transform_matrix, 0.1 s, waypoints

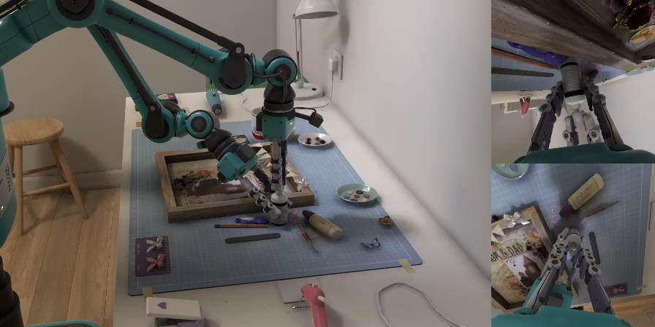R 736 -184 112, 0 0 -100, -47 -88 0, 19. L 733 -182 47, 59 -53 -61, 67 74 1, 35. Camera 481 -1421 724, 13 90 -41, 99 -15 -2
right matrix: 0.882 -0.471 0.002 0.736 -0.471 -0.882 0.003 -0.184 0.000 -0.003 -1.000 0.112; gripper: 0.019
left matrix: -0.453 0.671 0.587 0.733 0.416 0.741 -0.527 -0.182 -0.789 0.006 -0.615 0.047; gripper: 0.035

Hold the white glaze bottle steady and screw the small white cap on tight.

right matrix: 0.876 -0.483 0.005 0.736 -0.483 -0.876 0.005 -0.185 0.002 -0.007 -1.000 0.103; gripper: 0.011
left matrix: -0.465 0.666 0.584 0.733 0.408 0.746 -0.526 -0.182 -0.786 -0.007 -0.618 0.047; gripper: 0.030
